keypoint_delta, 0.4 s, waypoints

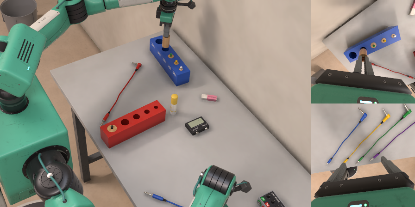R 197 1239 672, 0 100 0, 50 0 -87, 110. L 89 1252 1536, -1 100 -1, -18 -1 -98, 9. Base. Camera 2205, 3 74 67, 100 -4 0

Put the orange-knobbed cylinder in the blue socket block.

R500500500500501500500501500 L499508500503500508499500491 B500500500
